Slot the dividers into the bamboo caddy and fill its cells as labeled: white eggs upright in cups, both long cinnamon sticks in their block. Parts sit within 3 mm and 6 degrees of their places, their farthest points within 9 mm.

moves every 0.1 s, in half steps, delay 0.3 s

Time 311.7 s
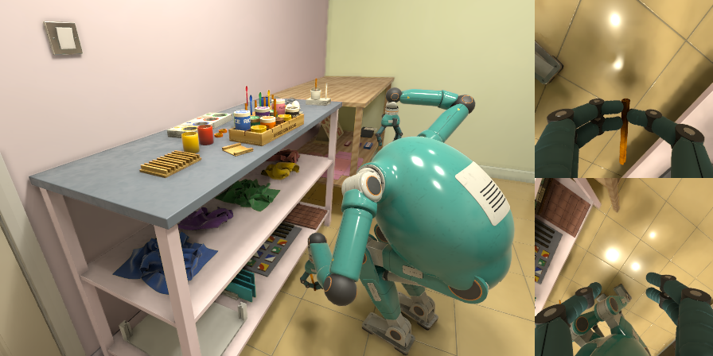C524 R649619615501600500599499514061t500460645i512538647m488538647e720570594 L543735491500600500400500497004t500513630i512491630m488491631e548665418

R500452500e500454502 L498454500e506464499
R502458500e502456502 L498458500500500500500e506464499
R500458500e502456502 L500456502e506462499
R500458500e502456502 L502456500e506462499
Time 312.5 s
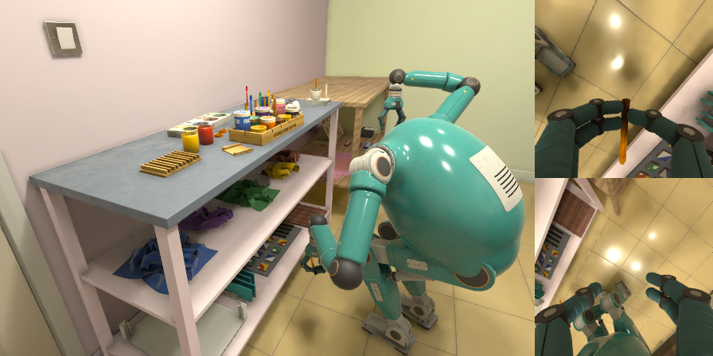C524 R649599615500600500599500514061t500460645i512538647m488538647e721551594 L543715492499600501400499497004t500513630i512491630m488491631e551649417

R500460500e501458504 L500458500e506460499
R500456500e501458504 L500456500e506460499
R500458500e501460504 L500460500e504460499
R500458500e501462506 L500460500e504460501
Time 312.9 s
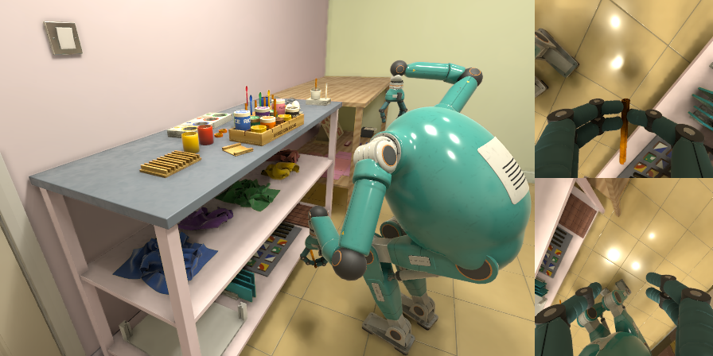C524 R649590615500600500599500514061t500460645i512538647m488538647e721542595 L542706492499600501400499497004t500513630i512491630m488491631e553641418

R500460500e501462506 L500460500e504460501
R500458502e499462506 L500458500e504460499
R498460502e499466506 L500458500e504462499
R498462500e499468506 L500460500e502462500
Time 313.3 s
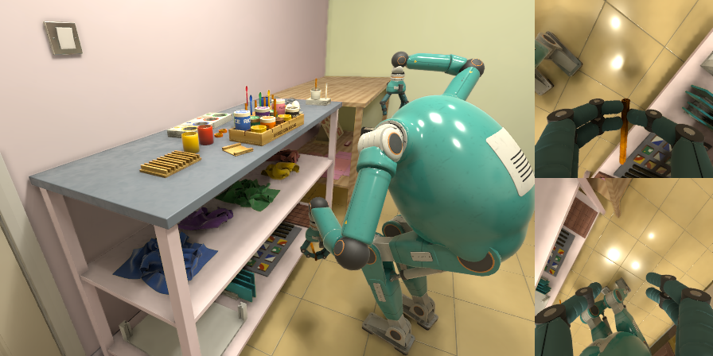C524 R649580615500600500599500514061t500460645i512538647m488538647e721533596 L542696492499600501400499497004t500513630i512491630m488491631e554632418

R500460500e499470508 L500460500e502462500
R500458500e499470508 L500458500e502462500
R500460500e499470508 L500460500e502462500
R500460500e499470508 L500460500e502462500
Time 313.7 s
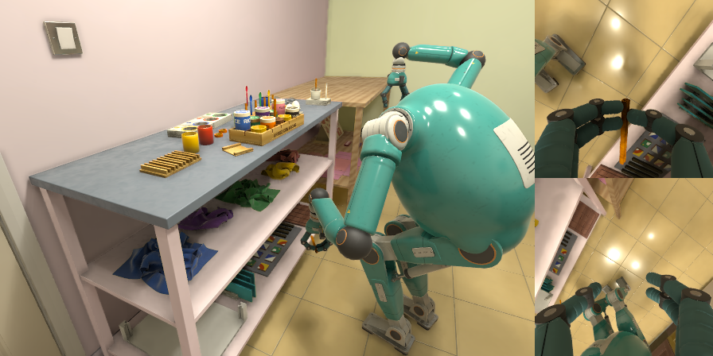C524 R649571615499600500599501514061t500460645i512538647m488538647e721525598 L542687492499600501400499497004t500513630i512491630m488491631e554623418

R500458502e497472510 L500458500e502462500
R500458502e497474510 L500458500i500501500m500506497e500462500
R498460500e497476510 L500460500e500464500
R500460500e496478512 L500460500e500464500
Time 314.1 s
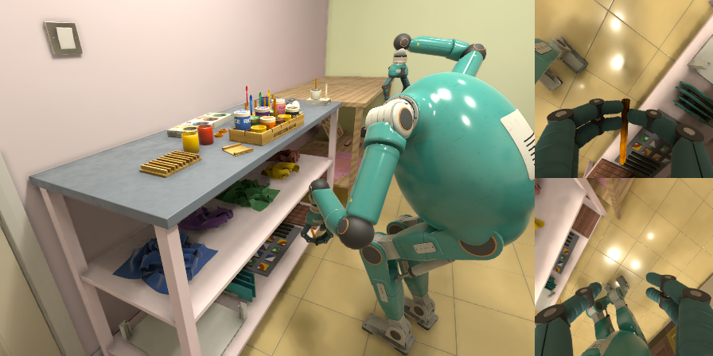C524 R649561615499600500599500514061t500460645i512538647m488538647e721518599 L542678492499600500400499497004t500513630i512491630m488491631e555615418

R500460500e496478512 L500460500e502464500
R500458500e494480511 L500458500e502462500
R500460500e494482513 L500458500e500462500
R500462500e492484515 L500460502e500462500
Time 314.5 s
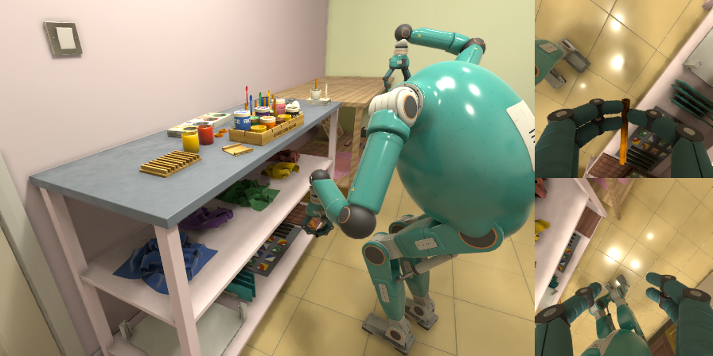C524 R649552615499600500599500514061t500460645i512538647m488538647e721513602 L542668492499600501400499497004t500513630i512491630m488491631e555606418

R500458500e492484515 L500458502e500460500
R502460500e492484515 L500458500e502458500
R500460500e493478511 L500460498e502458498
R498462500e493474507 L502462500e502458498
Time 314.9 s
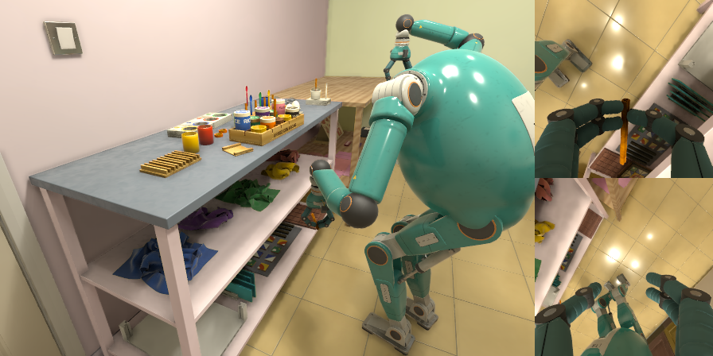C524 R649543615499600501599501514061t500460645i512538647m488538647e719509604 L542659492499600501400499497004t500513630i512491630m488491631e555598418

R500468500e495472505 L502468500e504460501
R500476500500500498500e498478504 L500476500e504468501
R500486500e496488503 L500484498e502478498
R498492500e496498503 L502490496e500488498
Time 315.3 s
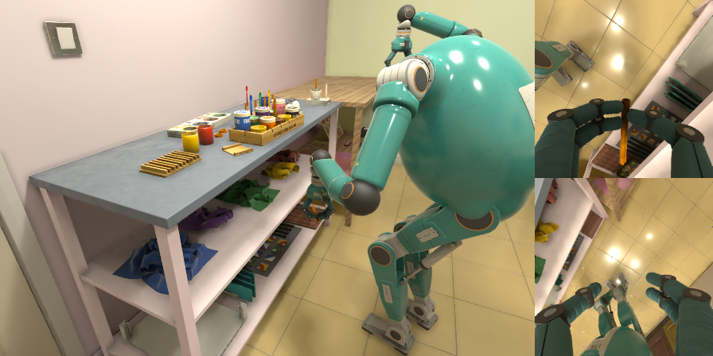C524 R649534615499600500599501514061t500460645i512538647m488538647e718504607 L542650492499600501400499497004t500513630i512491630m488492631e555589418

Re498502504 Le500494500
R500498500500500500500 L500498500
hold
hold
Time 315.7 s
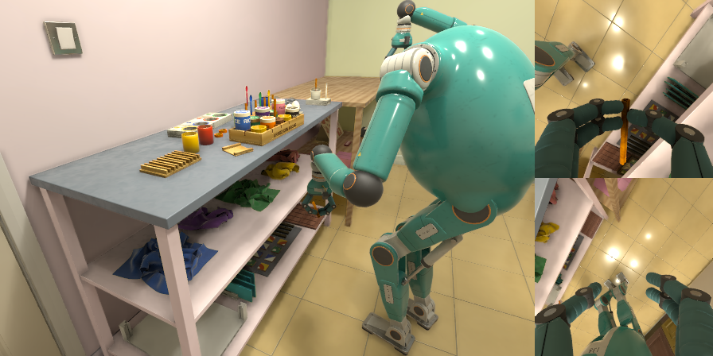C524 R649531615500600500599500514061t500460645i512538647m488538647e717501608 L543647491500600500400500497004t500513630i512491630m488492631e556583418

hold
L504486513500504500500
L513472528500506500500
L520456547500510500500e455498539
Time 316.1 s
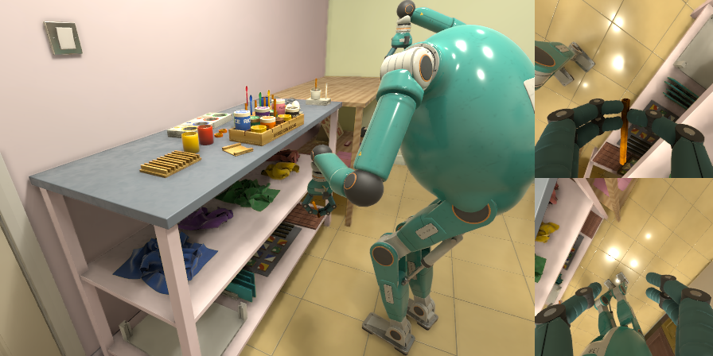C524 R649531615500600500599500514061t500460645i512538647m488538647e717502608 L543647491500600500400500497004t500513630i512491630m488492631e556583418

L526442562500512500500e420484556
L529432568500514500500e410476573
L531428571500518498500e414472588
L529426568498518498500e419466594
